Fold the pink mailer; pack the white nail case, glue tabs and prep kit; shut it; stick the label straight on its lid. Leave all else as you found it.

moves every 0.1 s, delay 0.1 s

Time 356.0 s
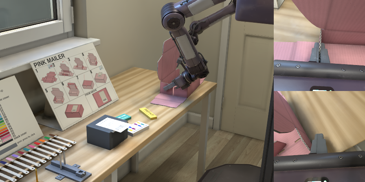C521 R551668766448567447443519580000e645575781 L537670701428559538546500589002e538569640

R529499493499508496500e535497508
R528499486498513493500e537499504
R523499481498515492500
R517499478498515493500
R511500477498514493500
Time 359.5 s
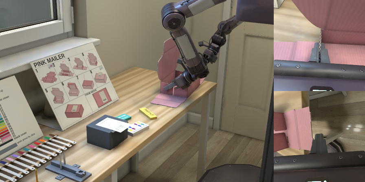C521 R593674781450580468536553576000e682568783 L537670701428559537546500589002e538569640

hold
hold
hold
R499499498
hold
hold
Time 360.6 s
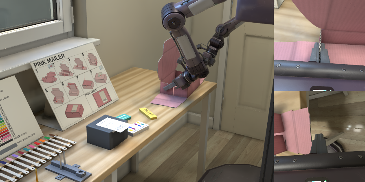C521 R590679778450580467536553576000e679572782 L537670701428559538546500589002e538569640

R489513490
R492505489
R496494492500500501500
R498485495498500501500
R498478494497500502500
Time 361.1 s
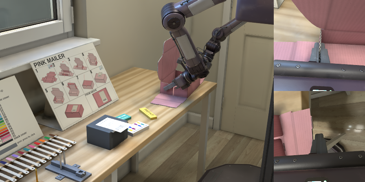C521 R585682774450580467535554576000e674577780 L537670701428559538546500589002e538569640

R496472491496500502500
R494469487495500502500
R492469484495500502500
R490470480495500502500
R489471478496500502510
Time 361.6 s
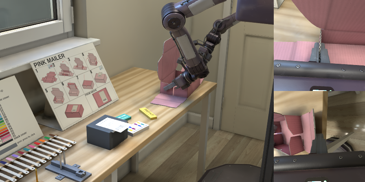C521 R582666769447575460534561572000e679571782 L537670701428559538546500589002e538569640

R491473479499500501507
R492475482502500499518
R491481480507500497500
R489485478511500495534
R489489476512500494500e487504502
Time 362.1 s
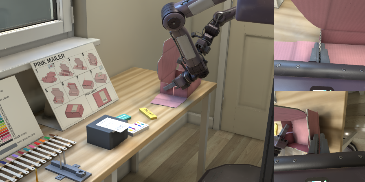C521 R577654758449578465535556575004e681568784 L537670701429559538546499589002e538569640

R489493475512500494540
R489498476513500494534
R489503477514500493534
R492509481514500493500
R493512485514499494513
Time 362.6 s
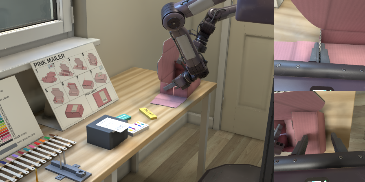C521 R572653746459590486541531586064e671574782 L537670701429559538546499589002e538569640

R496515490513499494500
R497516494512500495500
R498516497513501499500
R499515499513501504500
R499515500511501508500
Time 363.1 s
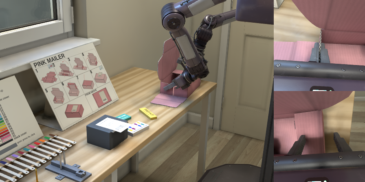C521 R569661743464593510542507590071e660582777 L537670701429559538547500589002e538569640

R499516501510500509495
R499516503509500510500
R499517505507500511488
R498519507506500511500e487498502
R496516507506500510500
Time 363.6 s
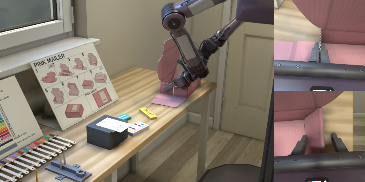C521 R568669743448582524542501591060e659580779 L537670701429559538547500589002e538569640

R497510505504500506500
hold
hold
R501500501501500500460
R501500501501500500460
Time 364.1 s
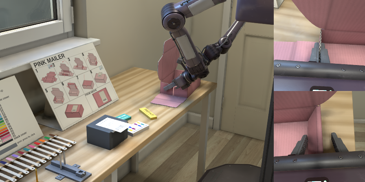C521 R567672745442577527542500591060e656581778 L537670701429559538547500589002e538569640

R500500500500500500460
hold
hold
R500499500500500500460 L500505500
R501500502501501500463
